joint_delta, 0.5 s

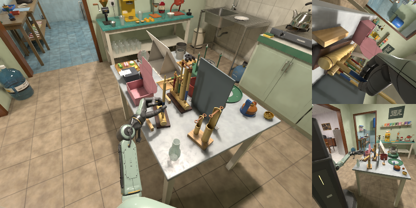R joints 62 14 99 -66 -46 -32, 196 -650 165, -77 -64 -1, 64 -77 0, 16, tips 18 38 149, 29 73 150, 8 73 150, -14 52 67. Torso joints 524. Base. Head -73 44. Camera 54 -78 748, 21 -68 -70, -96 -29 0

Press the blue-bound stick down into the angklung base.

R486497505491487505505t501497500i501503500m500504500r500497511 B500500500 E500500
